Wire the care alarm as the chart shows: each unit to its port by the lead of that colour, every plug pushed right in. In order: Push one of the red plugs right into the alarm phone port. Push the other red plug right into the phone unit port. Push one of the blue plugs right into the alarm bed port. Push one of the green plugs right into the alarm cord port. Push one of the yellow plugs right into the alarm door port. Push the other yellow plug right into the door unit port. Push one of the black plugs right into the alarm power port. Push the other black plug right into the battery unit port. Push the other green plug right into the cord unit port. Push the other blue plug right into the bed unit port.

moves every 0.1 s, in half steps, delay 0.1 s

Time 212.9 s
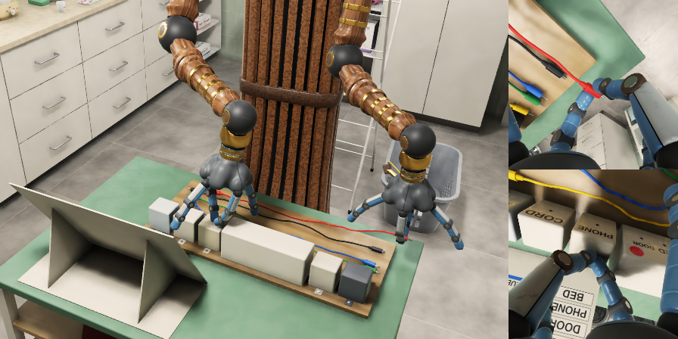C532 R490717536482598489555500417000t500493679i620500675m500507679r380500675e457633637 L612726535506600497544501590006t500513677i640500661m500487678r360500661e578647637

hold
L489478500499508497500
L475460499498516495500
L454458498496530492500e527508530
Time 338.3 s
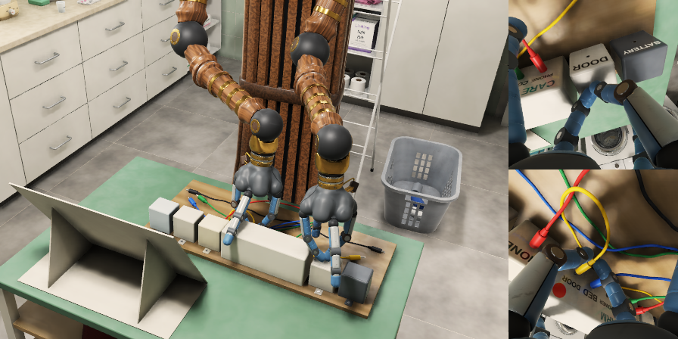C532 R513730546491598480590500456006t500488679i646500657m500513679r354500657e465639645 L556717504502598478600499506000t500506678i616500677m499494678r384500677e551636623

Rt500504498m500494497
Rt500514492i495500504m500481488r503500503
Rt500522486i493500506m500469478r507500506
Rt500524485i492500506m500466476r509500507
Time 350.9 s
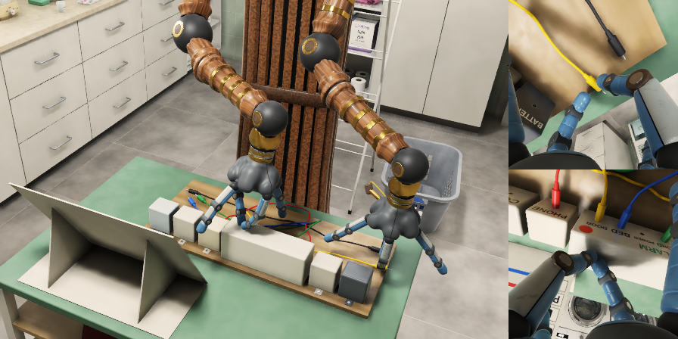C532 R507712528482598489555501417000t500494679i625500673m500509678r376500673e469628625 L596730517496600502533500594021t500520679i643500660m500480679r354500658e555630605

L500520500
L502522501497498501500t500495500m500505500
L501520498t500499499m500502499
L500514500500500500500t500496498i502500498m500506497r503500502
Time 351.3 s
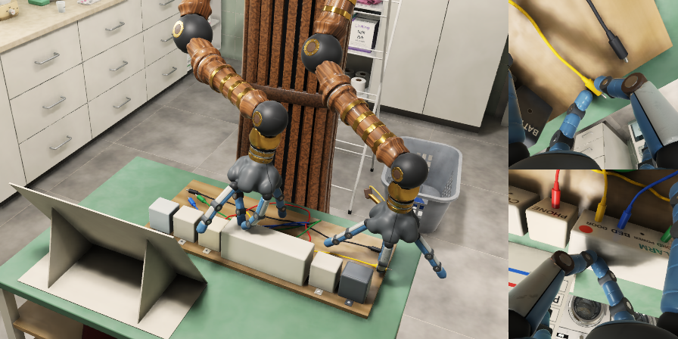C532 R507712528482598489555501417000t500494679i625500673m500509678r376500673e469628625 L596734517495600501532500595011t500515679i642500661m500485679r354500658e556630605

L500510500t500498500i504500497m500502500r499500500
L503506499500504500500t500499500m500502499r499500500
L508506496500510500500t500496498i500500499m500506497r504500503
L516506491498516499500t500495497i493500506m500508496r507500506
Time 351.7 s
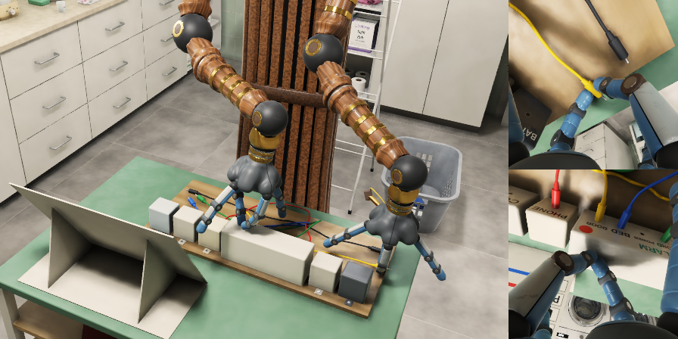C532 R507712528482598489555500417000t500494679i625500673m500509678r376500673e469628625 L596735517495600502534500594008t500514678i645500659m500486678r354500657e557630604

L525504490498518499500r511500509
L530502488500512500500i492500506r507500505
L528502487i492500506r505500503
L523502489i492500506r502500501
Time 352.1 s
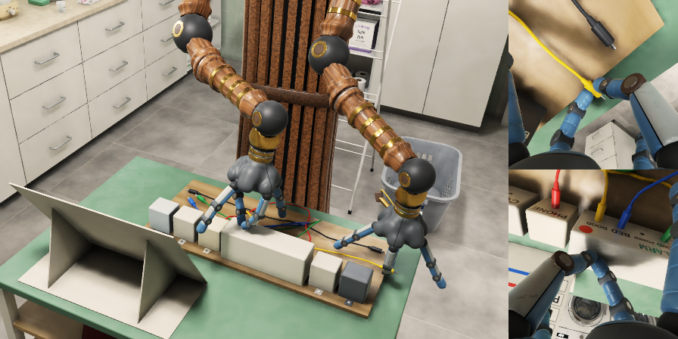C532 R507712528482598489555501417000t500494679i625500673m500509678r376500673e469628625 L601735514496600502543500590007t500513678i636500666m501487678r370500670e561630601

L514502492i492500505r499500499
hold
L502500501
Li495500502
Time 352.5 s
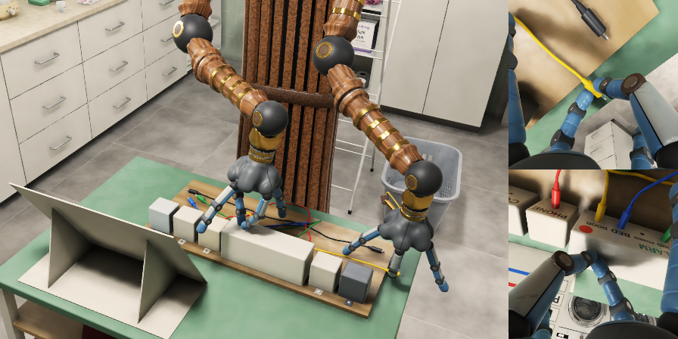C532 R507712528482598489555501417000t500494679i625500673m500509678r376500673e469628625 L604736513496600502543500590007t500513678i626500672m500487678r376500674e563629599

Li494500503r495500497
Lt500496498i496500502m499506497r496500498
L500498500t500499499i502500499m500502499r499500499
Lt500501500i504500498m500499500r502500501
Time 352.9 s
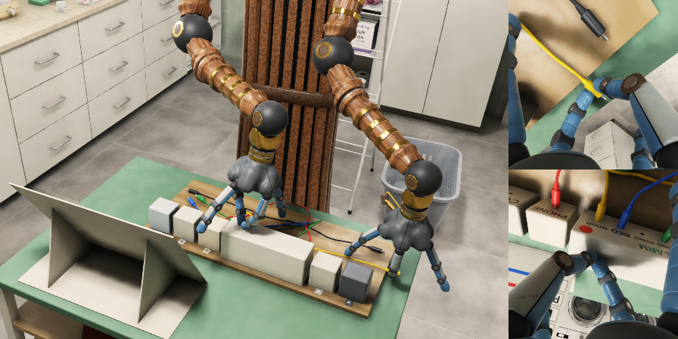C532 R507712528482598489555501417000t500494679i625500673m500509678r376500673e469628625 L604736513496600502543500590007t500514678i621500674m500487678r373500672e563630599

L500498500t500501500i504500498m500499500r503500502
Lt500502500m500498500r501500501
Lt500505500i505500497m500495500r498500499
Li510500493m500495500r490500493
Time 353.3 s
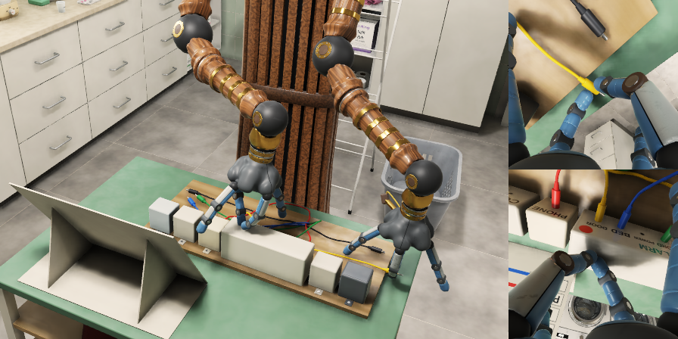C532 R507712528482598489555501417000t500494679i625500673m500509678r376500673e469628625 L604735513496600502543500590011t500516678i625500672m500485678r375500674e563630599

Li514500490m500495500r492500494
Lt500501501i514500490m500497501r487500491
L499500502t500501501i510500492r490500493
Li506500495
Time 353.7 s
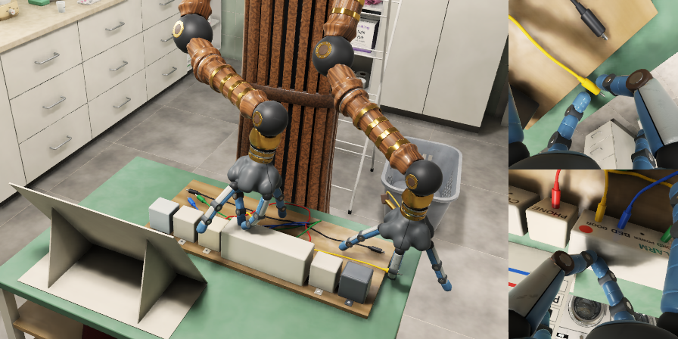C532 R507712528482598489555501417000t500494679i625500673m500509678r376500673e469628625 L604735513496600502543500590020t500520679i641500662m500480679r367500669e563629599

L497502503i503500497r490500492
L495504502499502502500
L495504502i502500499r494500494e498494493
L497504501e496494492
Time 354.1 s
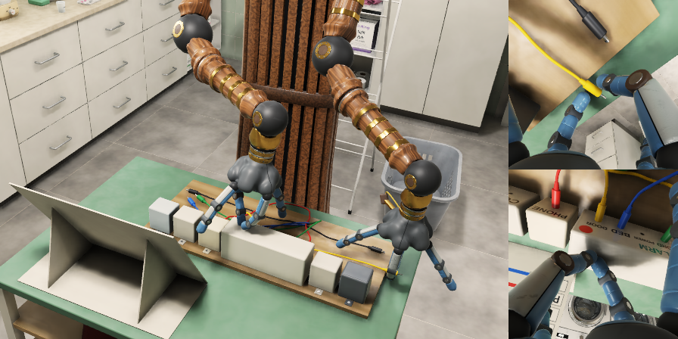C532 R507712528482598489555501417000t500494679i625500673m500509678r376500673e469628625 L603736514495600502544500590021t500520679i645500658m500480679r356500660e563630600

hold
L499502502
hold
hold
L497502501501494498500
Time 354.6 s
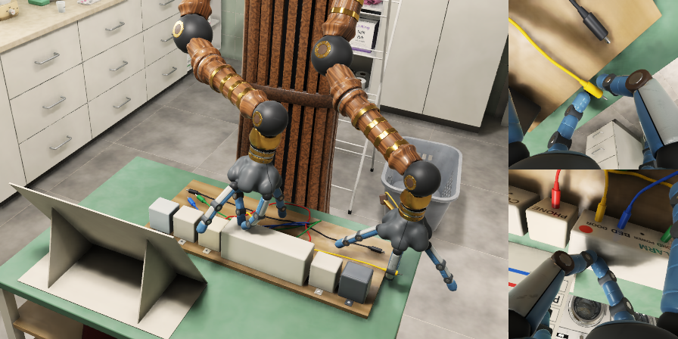C532 R507712528482598489555501417000t500494679i625500673m500509678r376500673e469628625 L603736514495600502544501590021t500520679i646500657m500480679r354500657e562629599

L497502501503488499500
L496502500502486501500
L498502499500490500500
hold
